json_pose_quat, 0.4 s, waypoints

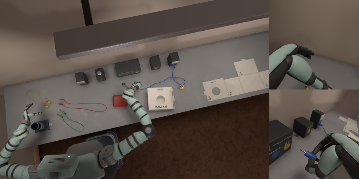R 551 -527 154, 44 6 -90, 14 -99 1, 2, tips 15 27 90, 16 46 92, 6 38 52. L 525 255 215, 45 -65 -62, -82 -57 0, 81, tips 13 10 103, 18 -89 104, 3 -89 105. Base. Camera 248 -440 1510, 19 -5 -98, -23 -97 0
{"right": {"position": [0.551, -0.527, 0.154], "rotation": [0.013, -0.971, -0.072, -0.226], "gripper": 0.002, "thumb": [0.015, 0.027, 0.090], "index": [0.016, 0.046, 0.092], "middle": [0.006, 0.038, 0.052]}, "left": {"position": [0.525, 0.255, 0.215], "rotation": [0.203, 0.798, -0.414, 0.388], "gripper": 0.081, "thumb": [0.013, 0.010, 0.103], "index": [0.018, -0.089, 0.104], "middle": [0.003, -0.089, 0.105]}, "base": [0.000, 0.000, 0.000]}

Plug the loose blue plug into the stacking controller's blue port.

{"right": {"rotation": [0.014, -0.971, -0.071, -0.227], "gripper": 0.000, "thumb": [0.016, 0.041, 0.083], "index": [0.019, 0.032, 0.082]}, "left": {"position": [0.524, 0.255, 0.215]}, "base": [0.001, 0.031, 0.000]}
